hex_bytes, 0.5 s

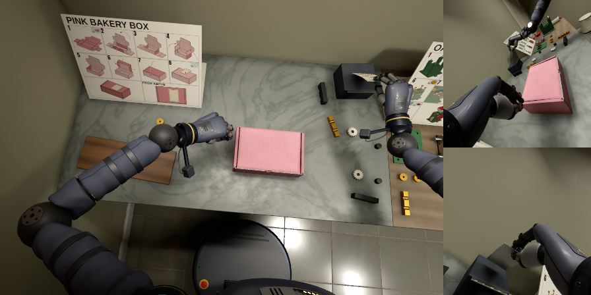R 505 770 426, 0 60 80, 0 -80 60, 0, tips 15 42 124, 23 53 125, 7 52 125, -10 43 56, -22 42 51. L 19 808 252, 31 94 13, -87 34 -36, 0, tips 16 -44 123, 23 -53 125, 6 -51 125, -10 -41 60, -22 -40 55. Base. Camera 947, 1 97 26, 100 -1 0

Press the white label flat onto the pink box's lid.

AA082275A800800800FFF80080080080080080080080080080080080080080080084553999680587193AFFF8008008008008008007F97F580E800800800800800800800800800
